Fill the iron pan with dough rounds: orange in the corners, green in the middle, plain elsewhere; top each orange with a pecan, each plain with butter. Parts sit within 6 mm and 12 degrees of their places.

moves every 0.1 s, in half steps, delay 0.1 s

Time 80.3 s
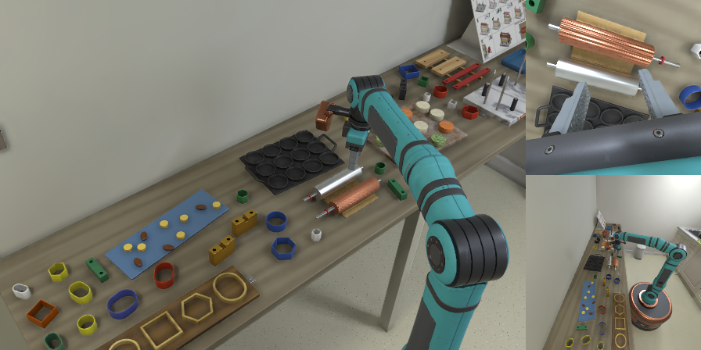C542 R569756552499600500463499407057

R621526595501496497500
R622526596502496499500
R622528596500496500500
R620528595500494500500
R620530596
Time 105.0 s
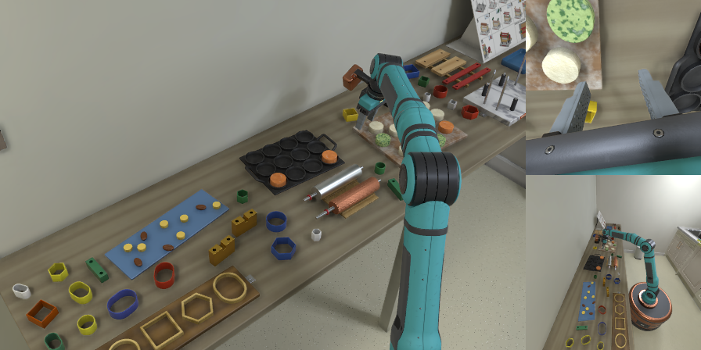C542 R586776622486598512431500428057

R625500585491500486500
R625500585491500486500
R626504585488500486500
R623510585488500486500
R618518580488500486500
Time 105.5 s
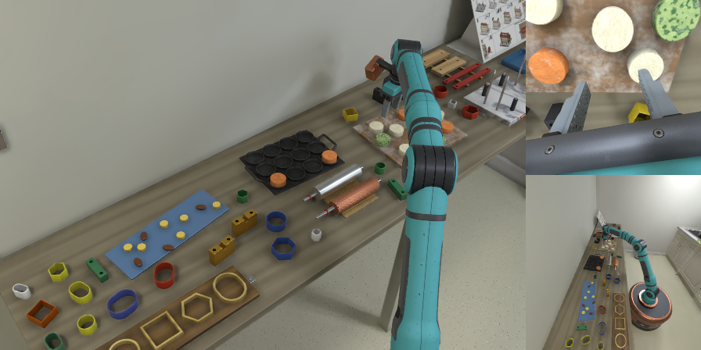C542 R610776640495600505431500428057

R597528564
R570534546
R541526525
hold
hold
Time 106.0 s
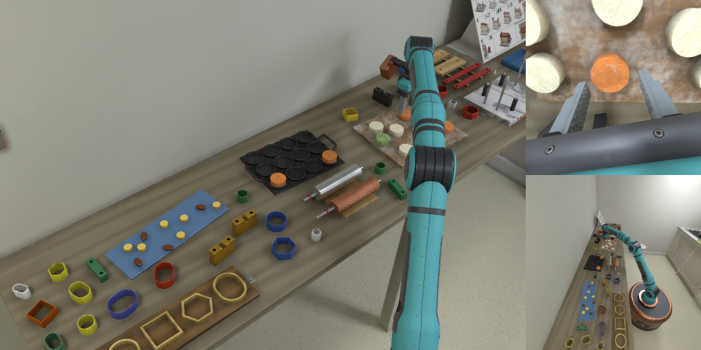C542 R626782651500600500431500428057

hold
hold
R500514497
R500528500
R500534500
R500528500
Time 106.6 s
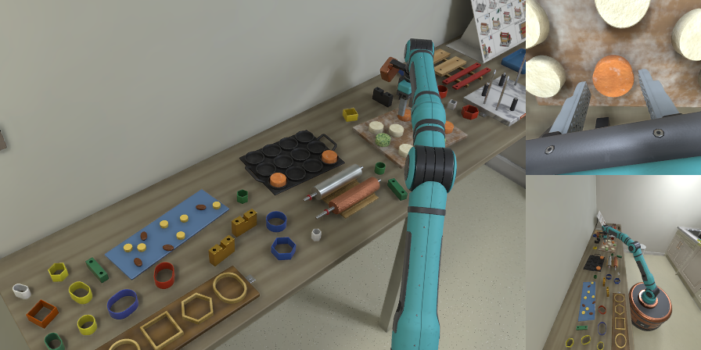C542 R626786651500600500431500428057

R500516497
hold
hold
R500496497500500500491
hold
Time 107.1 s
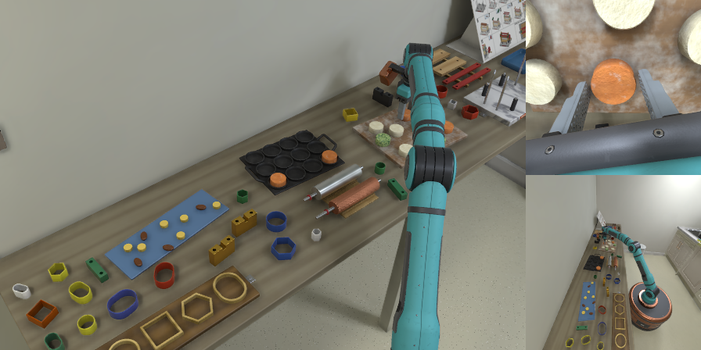C542 R626788651500600500431500428057

hold
hold
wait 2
R500476497
R496452496500502500500
R471428489500512500500
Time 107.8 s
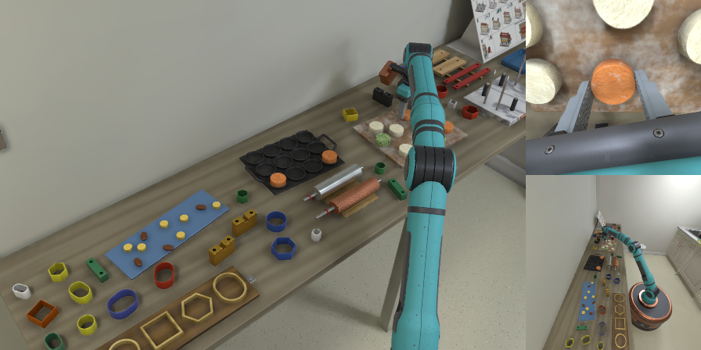C542 R626786651500600500431500428049

R438418479500522500500
R400428467500534500500
R374446458500540500500
R358470453500544500500
R353482452500546500500
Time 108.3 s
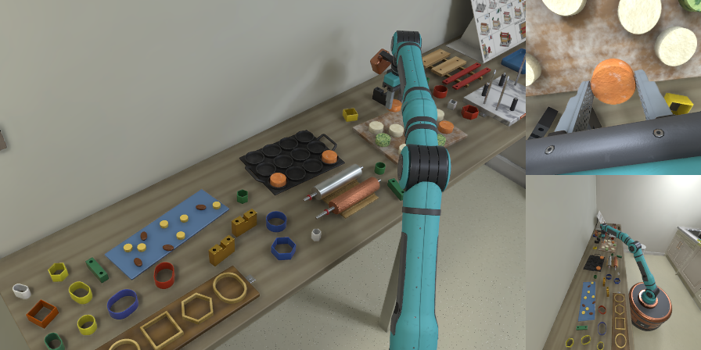C542 R611775647500600500419500441049

R351492452500548500500
R349494452500548500500
R349496452500548500500
R349496451499546502500
R350496451499546502500
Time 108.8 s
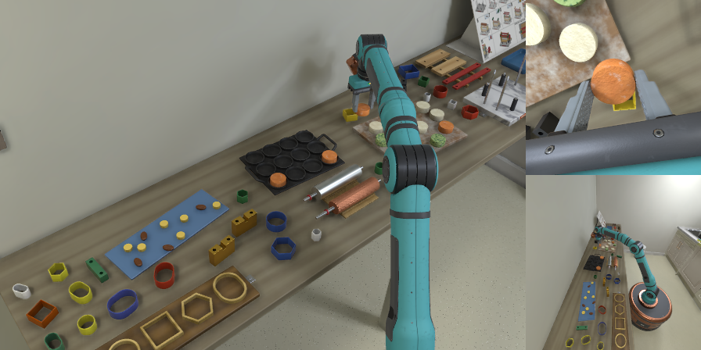C542 R579774637501600500404501473049

R350496451501546502500
R349500451502548500500
R350506451502548500500
R353520454500546500500
R365534456500544502500
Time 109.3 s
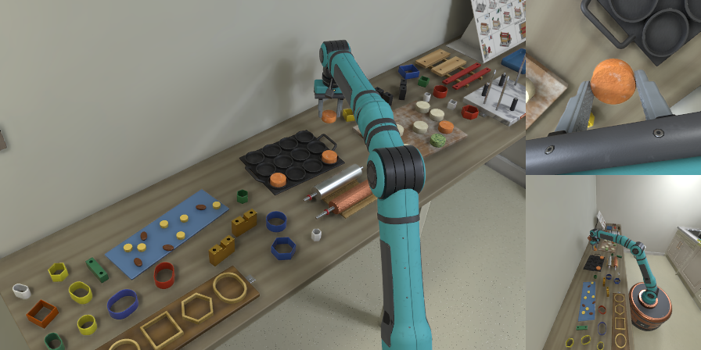C542 R549775628500600500400500505049

R398546467500536502500
R433550475500526502500
R468538487
R486522493500508500500
hold
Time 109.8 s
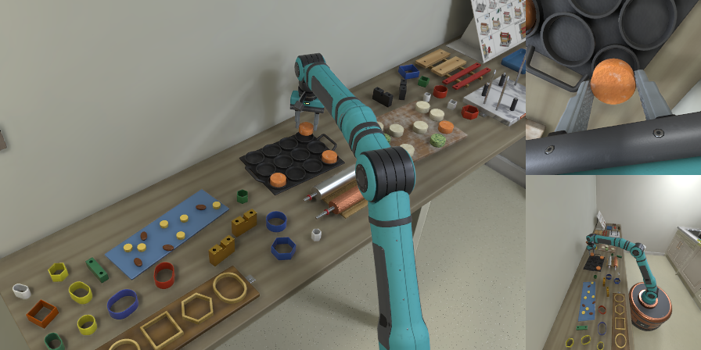C542 R535783624500600500402500522049

hold
hold
hold
R500510498
R500522498
R500530498
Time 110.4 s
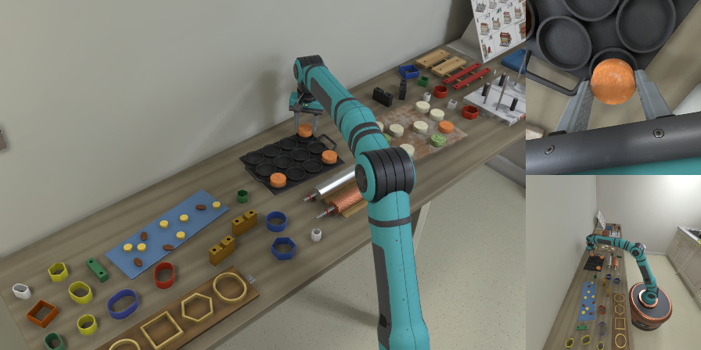C542 R535785624500600500403500523049

R500528498
R500518498
R501512498
R501506498
R501502498500500500508
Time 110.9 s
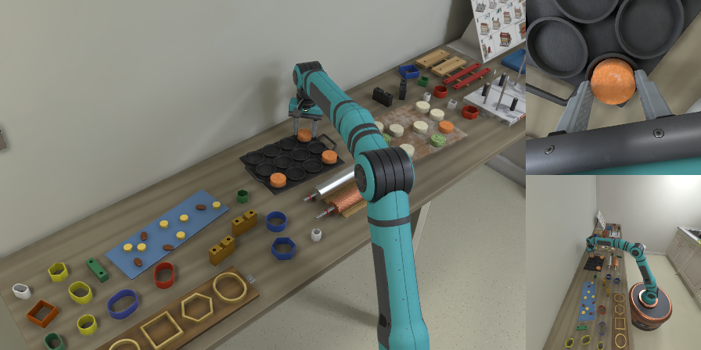C542 R535790624500600500403500523049

hold
hold
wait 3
R501476498
R510454498
R539432501
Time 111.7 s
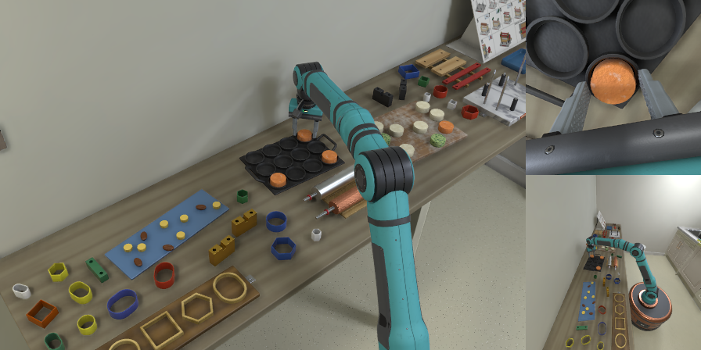C542 R535789624500600500403500523057

R575424503
R612434506
R635454507
R650472510
R656484509
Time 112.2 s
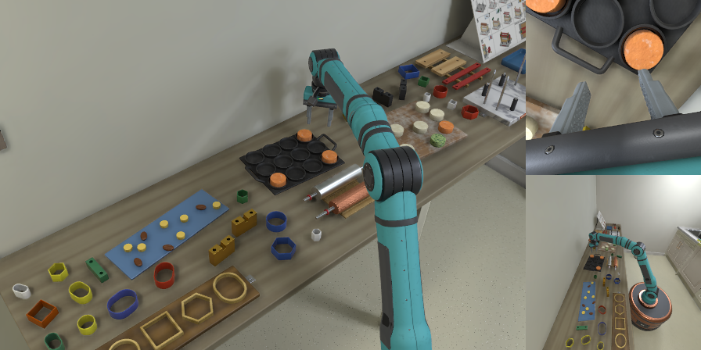C542 R549778625500600500403500523057

R658490510
R658494508
R658496510
R658498510
R658498510
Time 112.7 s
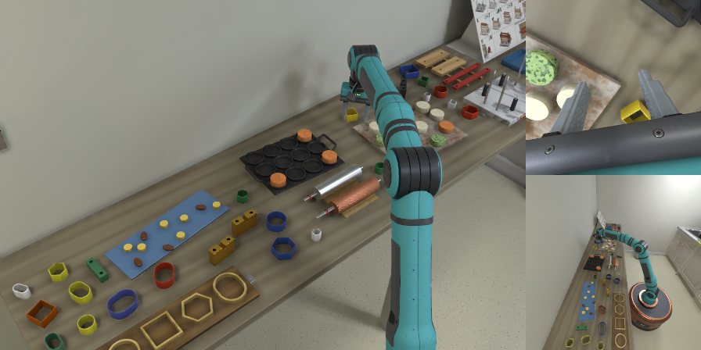C542 R583777628500600500403500523057

R658498508
R658496508
R658496508
R658498510
R658498510
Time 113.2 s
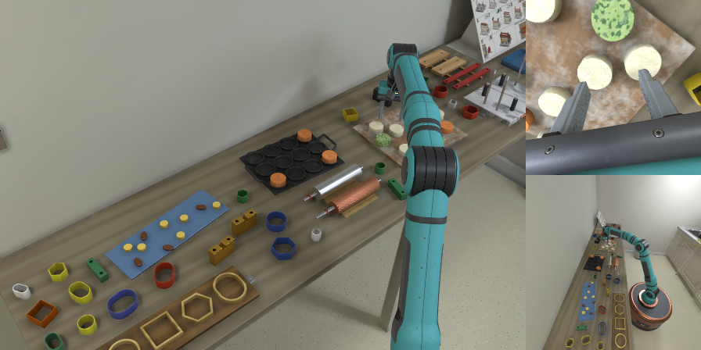C542 R610776630500600500403500523057

R658498508
R658500508
R656506509
R648512508
R621520507
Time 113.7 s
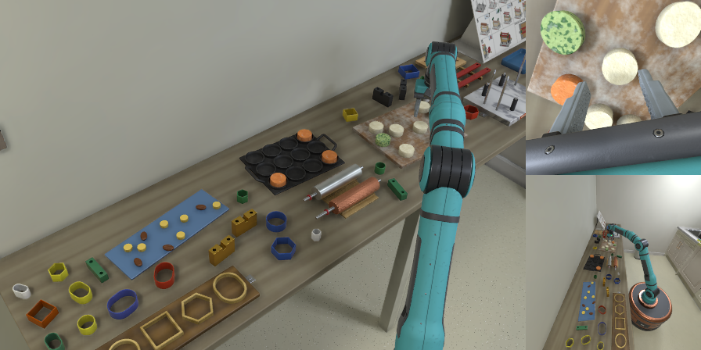C542 R644777632500600500403500523057

R589526504
R551520500
hold
R510502498
R503498497500500500500
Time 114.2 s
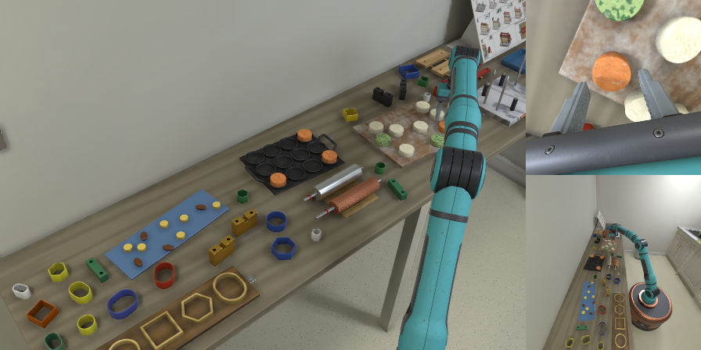C542 R658781633500600500403500523057

hold
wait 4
R499498496
hold
hold
hold
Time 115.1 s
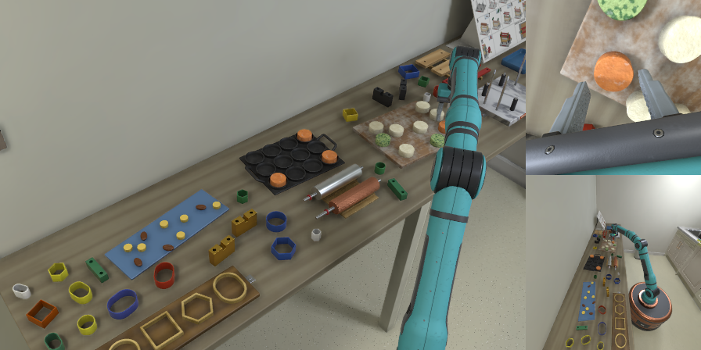C542 R658782633500600500403500523057

hold
R501516498
R501532498
R500538498
R500532498
hold
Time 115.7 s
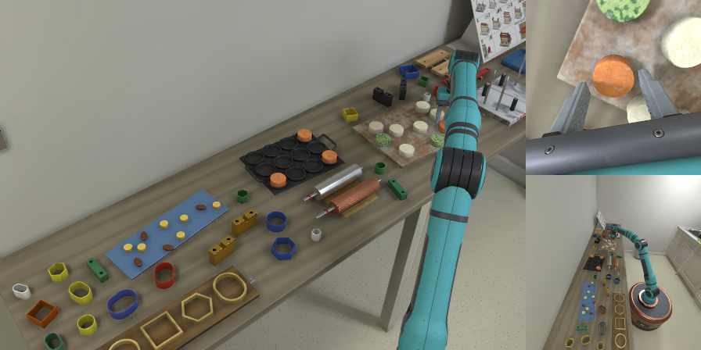C542 R658786633500600500403500523057

hold
R501500498
R501498498500500500490
hold
hold
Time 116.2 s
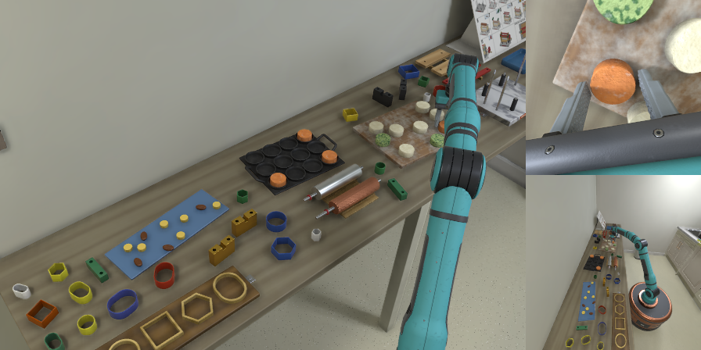C542 R658788633500600500403500523049

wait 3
R500476498
R495452497
R469426491
R436416482
R398426474502502500500
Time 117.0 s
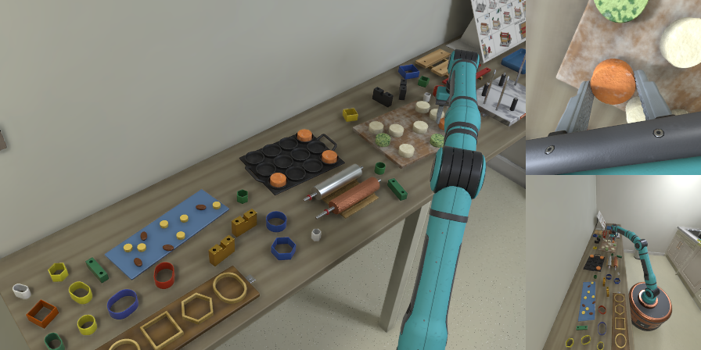C542 R656782633500600500403500523049

R371446468500504500500
R356468464500506500500
R349484463500506500500
R346490462500506500500
R345494462501506502500
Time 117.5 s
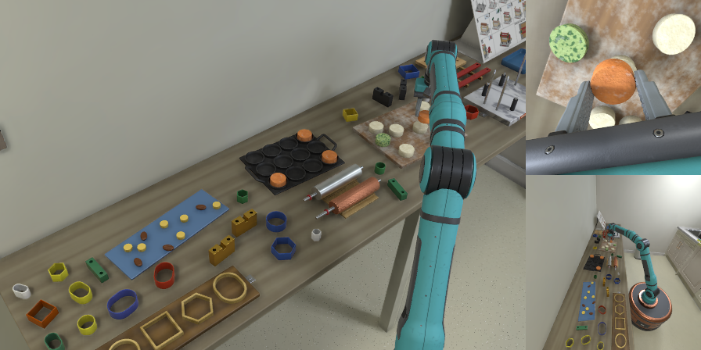C542 R631774627501600500403501526049

R345496463501506502500
R344496462501506502500
R345496461
R345496463500506500500
R346496461
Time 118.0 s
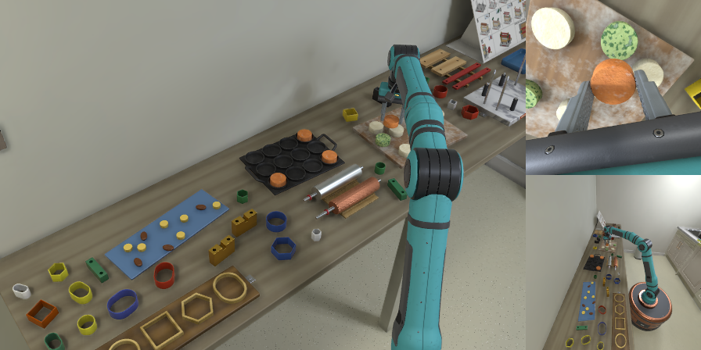C542 R600773620500600500404500529049

R346496462500506500500
R345496462501506502500
R345496462501506502500
R346496463501506502500
R345496463
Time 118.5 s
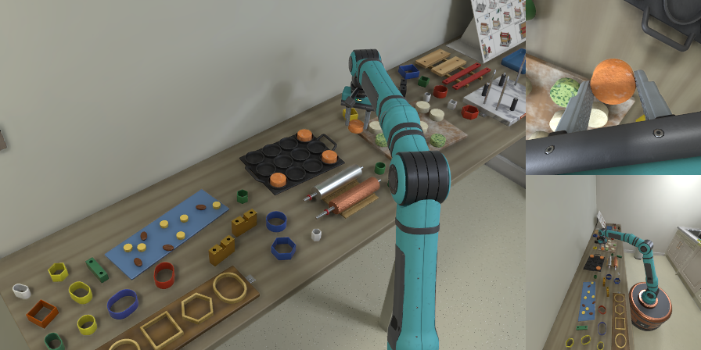C542 R570773613500600500406500533049

R347496463501506502500
R346498463
R346496463500506500500
R346496462498506501500
R345496461498506501500
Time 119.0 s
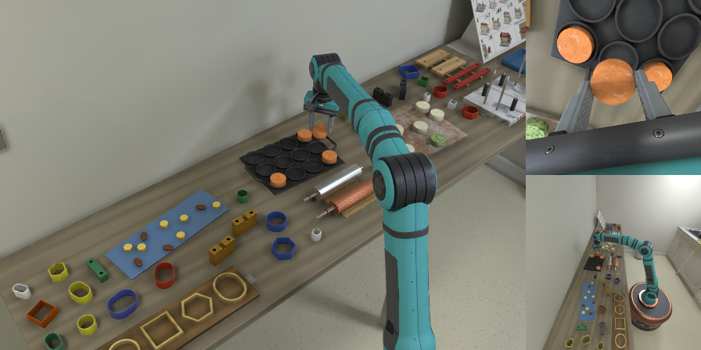C542 R540773607501600500407500536049

R345498463499506503500
R344502462501506502500
R346506462
R352520463500504500500
R364534468500504500500
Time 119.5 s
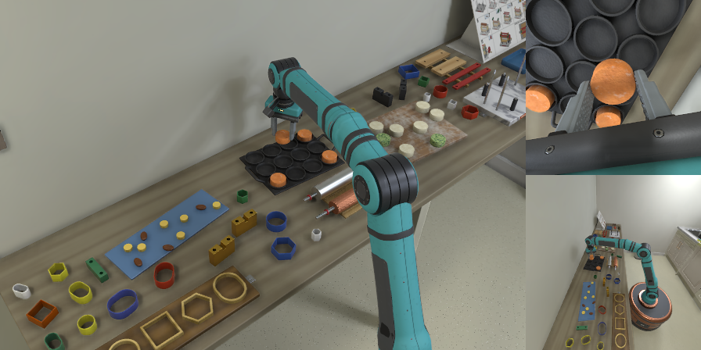C542 R509774600500600500408500540049

R397550473
R433554482501504502500
R466538489
hold
hold
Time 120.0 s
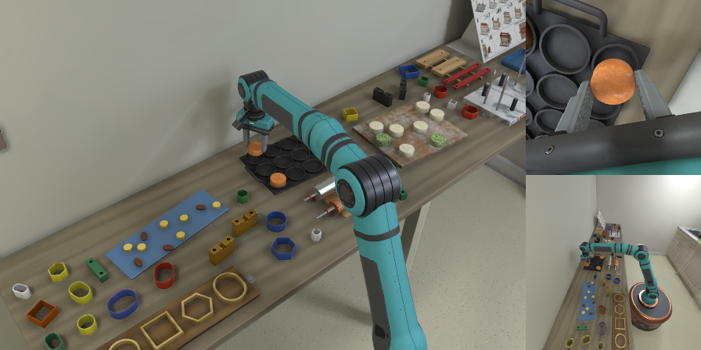C542 R492783596500600500409500542049

R498500496
hold
R501498497
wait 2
R502496499
hold
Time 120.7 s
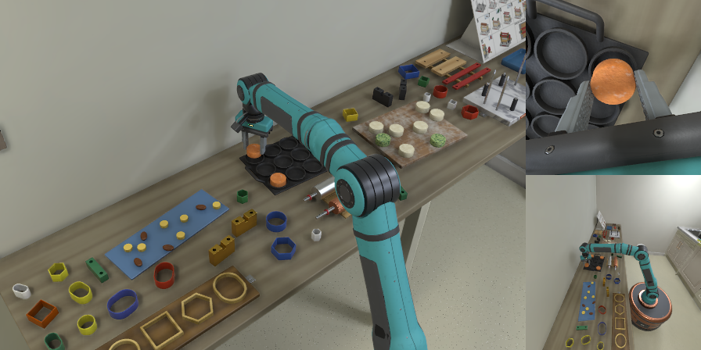C542 R492784596500600500409500542049

R502496499
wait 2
R503510496
R503522496
R503530496
R501528497
R501520497
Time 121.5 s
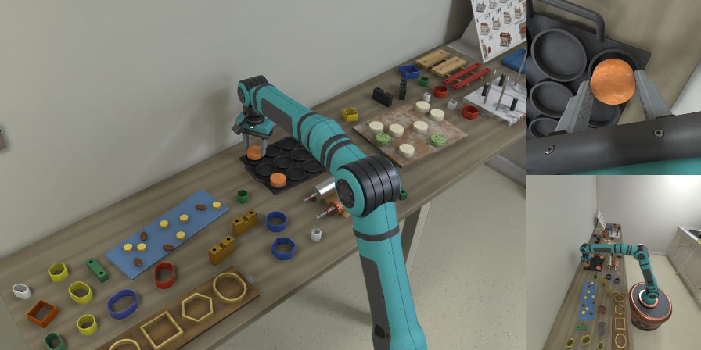C542 R492787596500600500409500542049

R501512497
R501508497
R501504497500500500508
hold
hold
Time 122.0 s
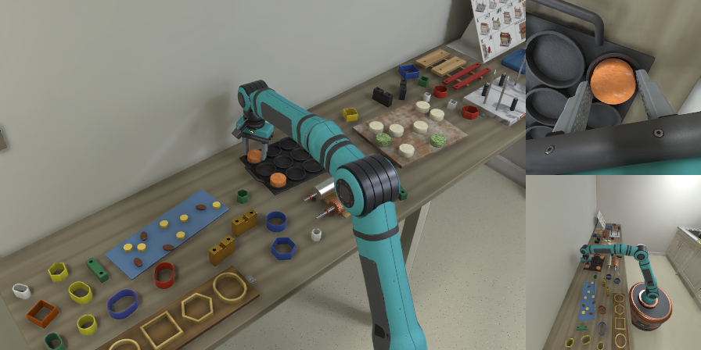C542 R492790596500600500409500542057

hold
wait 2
R501476497
R508454498
R537432505
R571424511
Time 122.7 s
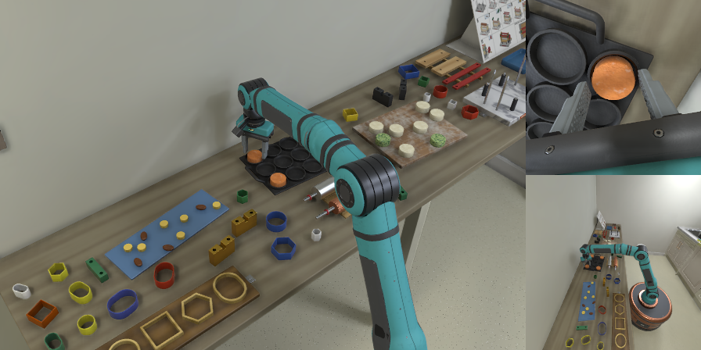C542 R494786596500600500409500542057

R608434518
R631450521
R645472523
R652484524
R655492525
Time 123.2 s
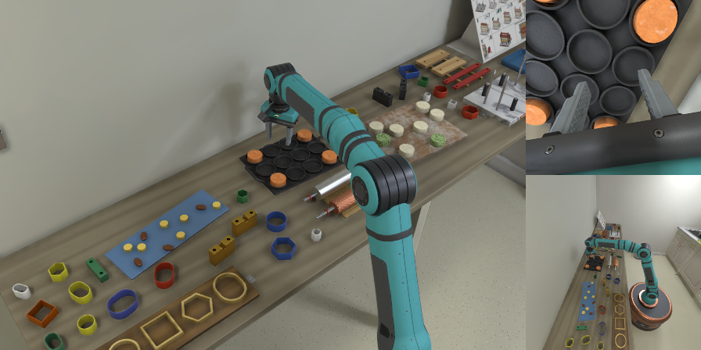C542 R518777601500600500409500542057

R655494525
R655496525
R654496523
R654496523
R655496525
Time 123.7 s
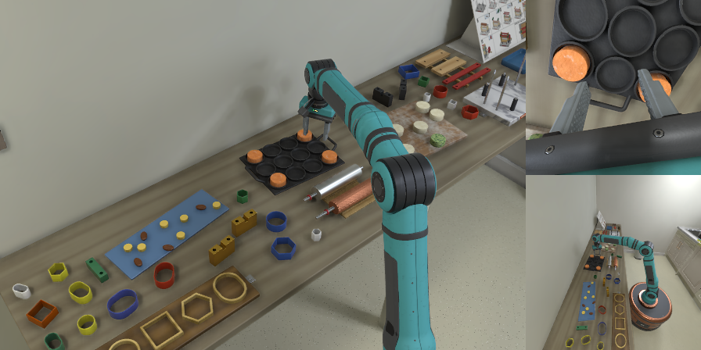C542 R545777605499600500409500542057

R653498526
R655498525
R655498525
R654500523
R652504524
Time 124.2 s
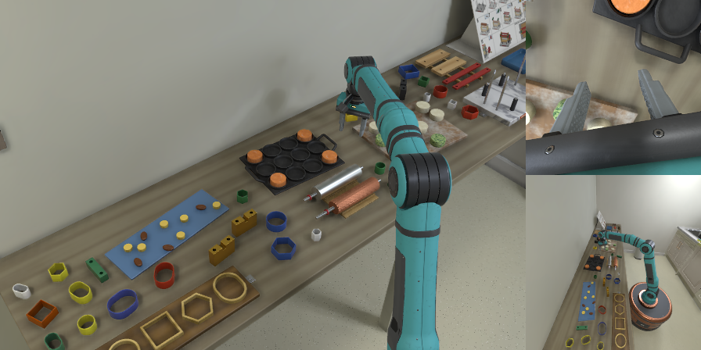C542 R578777611499600500409499542057

R643512522
R619522518
R586528513
R549520506
R525510502
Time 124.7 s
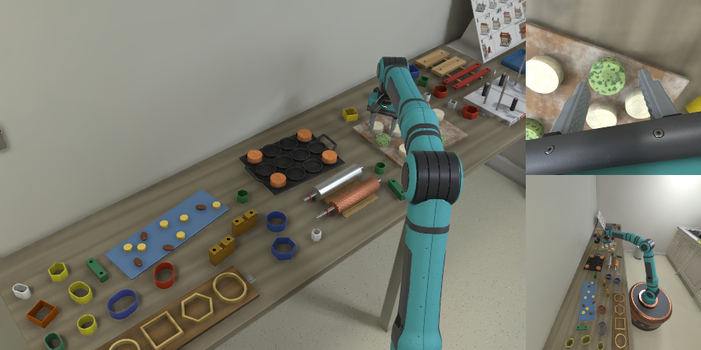C542 R599781615500600500409500542057

hold
hold
R501498497
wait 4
R498496496
hold
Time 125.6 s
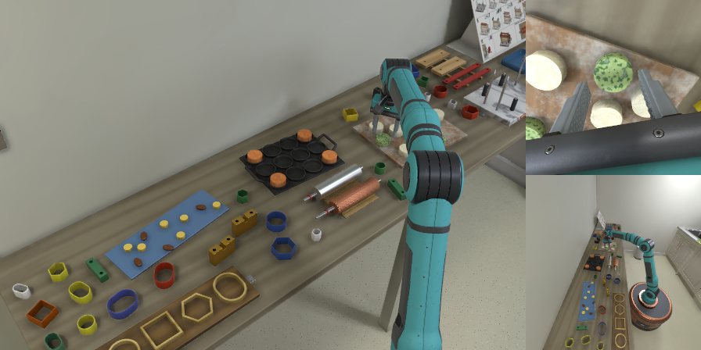C542 R600782615500600500409500542057

hold
hold
hold
R502516499
R502534499
R502540499
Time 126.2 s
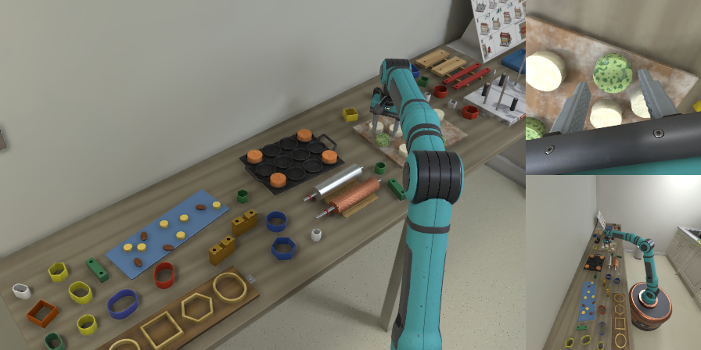C542 R600783615500600500409500542057

R502534499
hold
hold
hold
R501498497500500500491
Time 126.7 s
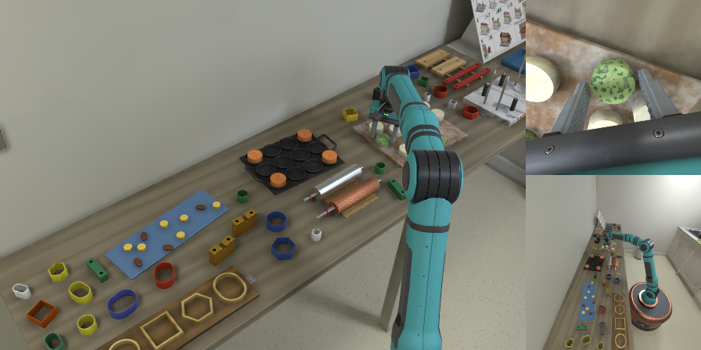C542 R600788615500600500409500542057

hold
hold
hold
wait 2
R501476497
R496454495
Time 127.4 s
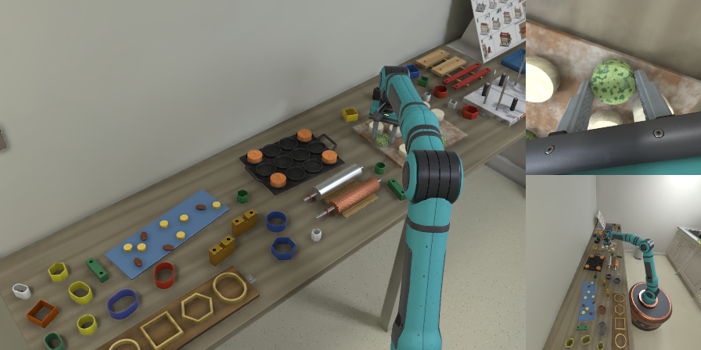C542 R600788615500600500409500542049

R467432491
R430424482
R392436476
R366454468
R354474467
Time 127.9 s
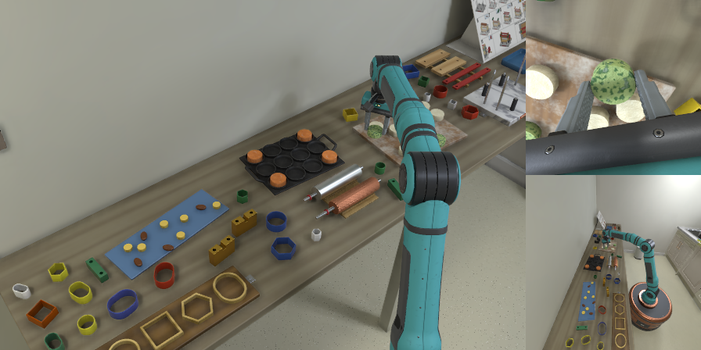C542 R587776613500600500409500542049

R349486465
R348492463
R348494463
R346498464
R346504464
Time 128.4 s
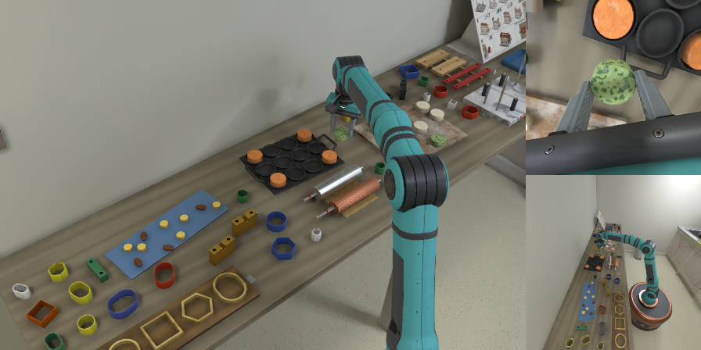C542 R557775606501600500409500542049

R351516464
R360528466
R392540473
R427546481
R462534489
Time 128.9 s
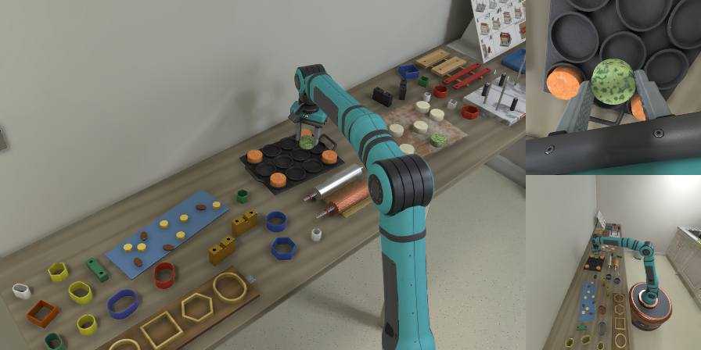C542 R533780601501600500409501542049

hold
hold
R498498496
hold
hold
R501510497
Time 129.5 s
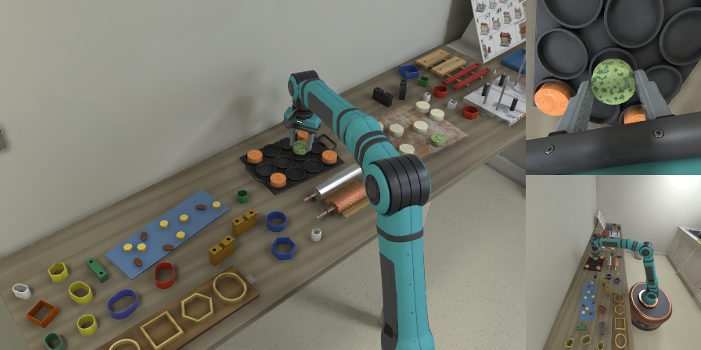C542 R530784600500600500409500542049

R501524497
R501532497
R499528498
R499520498
R501512497
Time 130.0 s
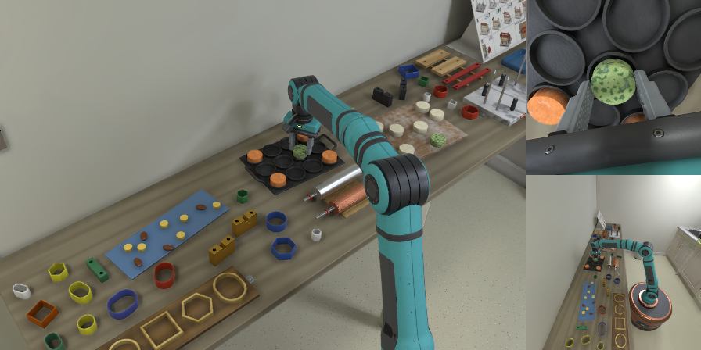C542 R530789600500600500409500542049

R501506497
R501502497500500500508
hold
hold
hold
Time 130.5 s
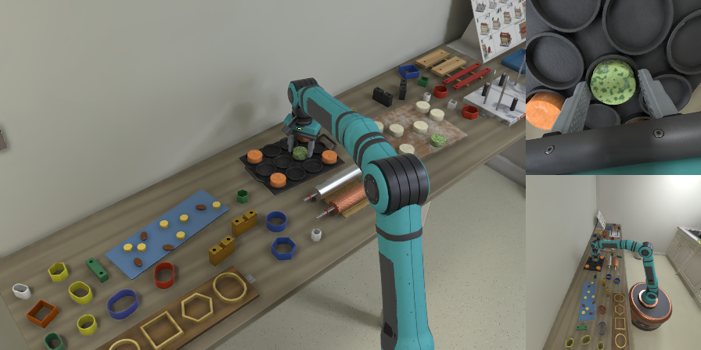C542 R530790600500600500409500542057

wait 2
R502478499
R508456498
R535434504
R569424506
R604434511
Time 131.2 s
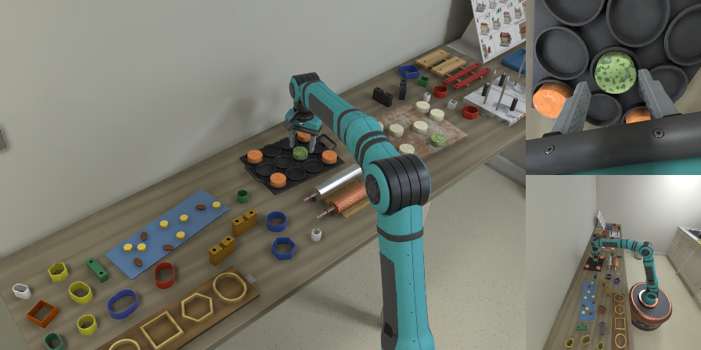C542 R534783601500600500409500542057

R629452513
R644472515
R648484515
R653492515
R653494515
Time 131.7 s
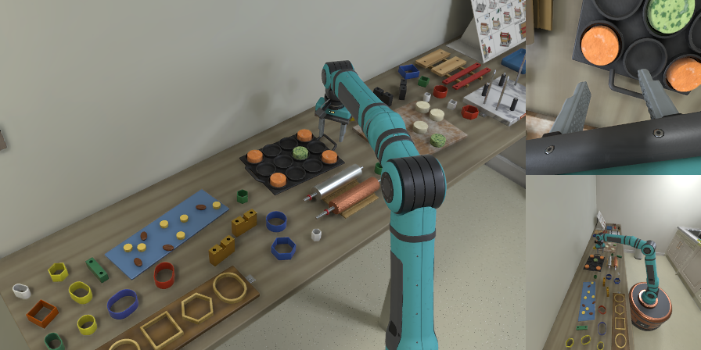C542 R560777604500600500409500542057

R653496515
R653496515
R653498515
R653498515
R653498515
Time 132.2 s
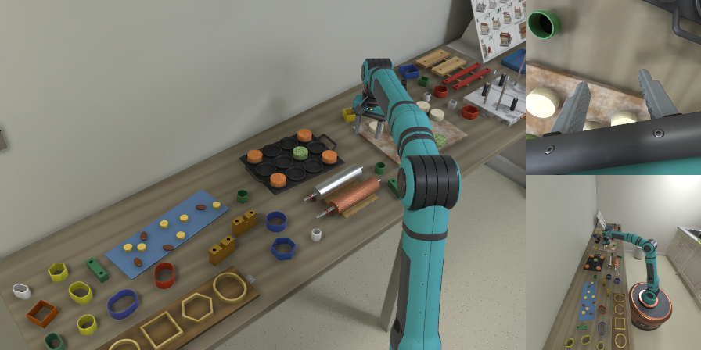C542 R590777608500600500409500542057

R653496515
R653498515
R651498516
R651498516
R651502516
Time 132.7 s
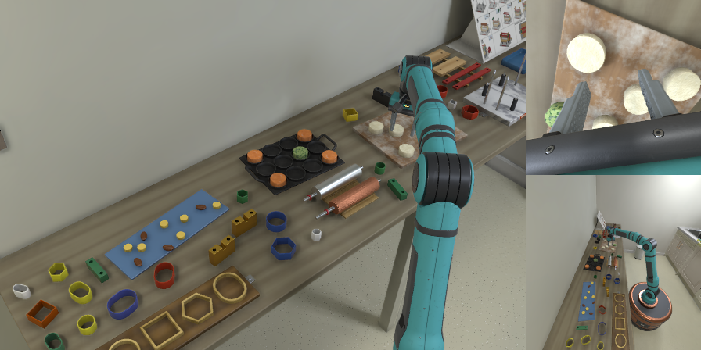C542 R616777611500600500409500542057

R649510517
R641516514
R613526511
R580532507
R545524501
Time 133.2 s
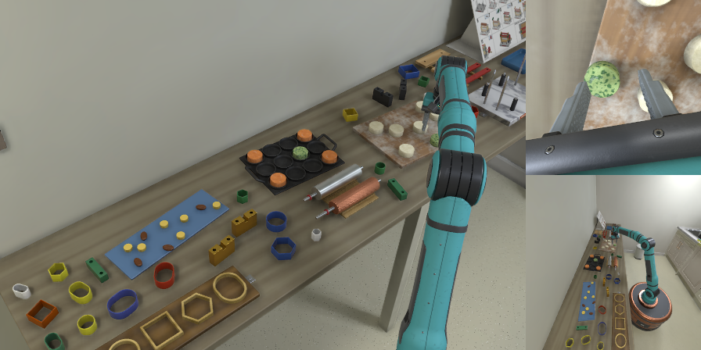C542 R644781614500600500409500542057

hold
hold
R504498498
hold
hold
